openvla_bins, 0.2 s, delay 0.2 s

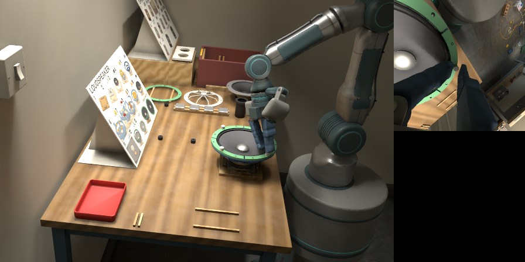R 219 53 1255, 16 97 16, 54 5 -84, 15. Base. Camera 762, 8 -87 -49

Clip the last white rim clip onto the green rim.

128 128 128 128 128 128 42 128 128 128
